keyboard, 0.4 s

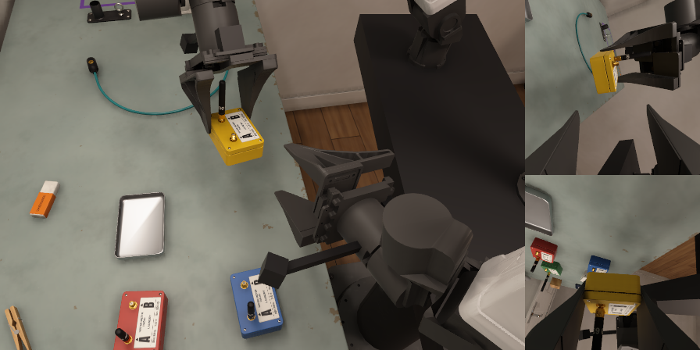R -46 439 386, 19 69 -69, 91 13 39, 55. L 36 417 280, -43 19 88, 11 -96 26, 75. Camera 559, 1 83 56, 100 -1 0

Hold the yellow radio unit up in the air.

R> d5 r6 w6 k4 q2 j2 x10 L> r6 w3 e1 j4
